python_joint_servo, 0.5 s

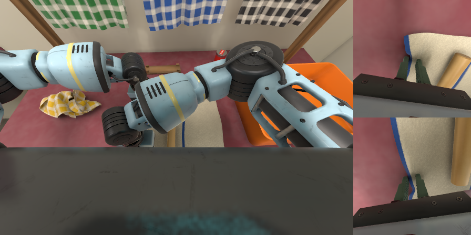R joints 113 -12 -104 101 84 -80 113, 288 124 813, 0 -4 -100, 2 -100 4, 19. L joints 115 32 -104 104 -96 73 -107, 479 121 813, 0 -5 -100, 0 -100 5, 18. Torso joints 392. Base. Head 0 63. Camera 182 0 1275, 45 0 -89, 0 -100 0
right.servo_j([1.978, -0.212, -1.822, 1.757, 1.464, -1.390, 1.973])
right.gripper.move(0.019)
left.servo_j([2.013, 0.565, -1.822, 1.816, -1.667, 1.265, -1.875])
left.gripper.move(0.018)
torso.move(0.392)
base.move(0.000, 0.000, 0.000)
head.move(0.001, 1.101)

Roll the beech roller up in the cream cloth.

right.servo_j([1.975, -0.196, -1.825, 1.770, 1.464, -1.387, 1.971])
right.gripper.move(0.010)
left.servo_j([2.005, 0.546, -1.820, 1.798, -1.660, 1.266, -1.876])
left.gripper.move(0.009)
